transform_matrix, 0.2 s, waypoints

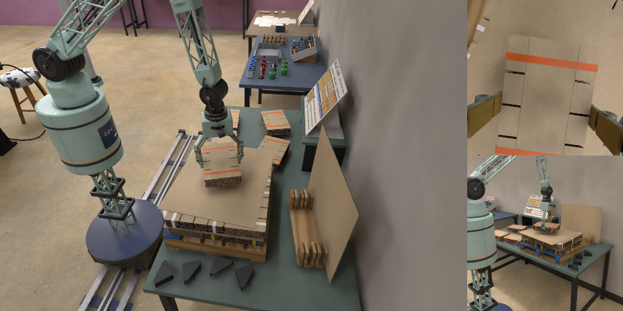R 702 -90 258, 1 1 -100, -95 -30 -1, 150. Base. Camera 939 -1007 1055, -15 76 -63, 99 17 -3
matrix: 0.303 -0.953 0.012 0.702 -0.953 -0.303 0.009 -0.090 -0.005 -0.014 -1.000 0.258; gripper: 0.150
base: 0.000 0.000 0.000

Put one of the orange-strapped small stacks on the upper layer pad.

matrix: 0.218 -0.976 -0.001 0.674 -0.976 -0.218 -0.003 -0.138 0.002 0.001 -1.000 0.257; gripper: 0.141
